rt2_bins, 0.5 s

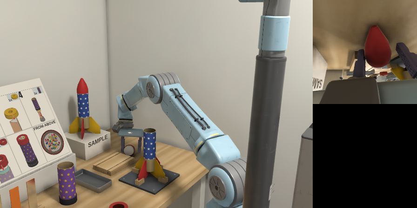R 631 -221 25, -17 31 -93, -88 -48 0, 57. Camera -258 825 660, 54 -78 -30, -82 -57 1

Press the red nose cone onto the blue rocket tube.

0 128 128 128 128 128 128 109
